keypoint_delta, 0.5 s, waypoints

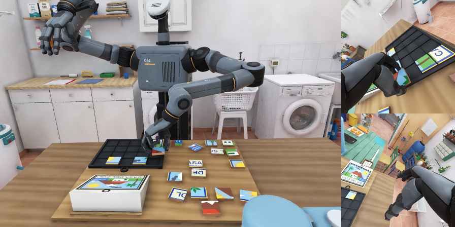R -380 44 838, 0 100 0, -30 0 -96, 96, tips 17 -13 122, 29 106 123, 6 107 125, -18 107 121. L -62 427 788, 6 100 -1, 100 -6 1, 46, tips 16 -15 123, 26 -77 124, 6 -77 125, -13 -41 58. Base. Camera 497, -1 34 94, 100 3 0

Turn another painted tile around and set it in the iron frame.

R500500500i500500500m500500500r500500500 L460501533465499442534500524t501493499i500504500m500504499r500500500 B500500500
